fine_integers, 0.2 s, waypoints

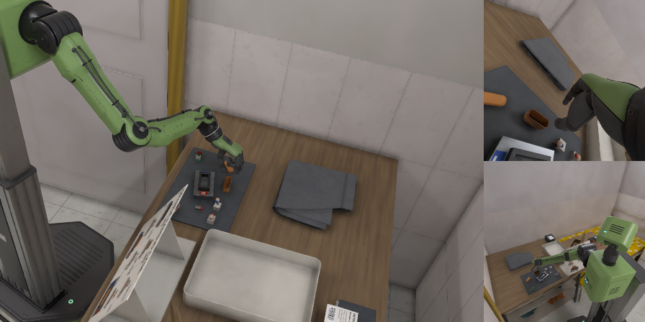R 381 -590 112, -18 -19 -97, 40 -91 10, 21, tips 15 22 125, 15 71 125, 7 44 74, -10 40 66. Camera -732 -1205 1312, 66 34 -67, 54 -83 11
38102,-58956,11229,29164,5912,-3194,2073,1536,2178,12466,1487,7140,12546,673,4363,7403,-982,4032,6647

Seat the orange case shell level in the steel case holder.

38015,-58537,8519,29505,6077,-2975,2061,1525,2199,12464,1470,7152,12547,670,4373,7406,-981,4032,6657
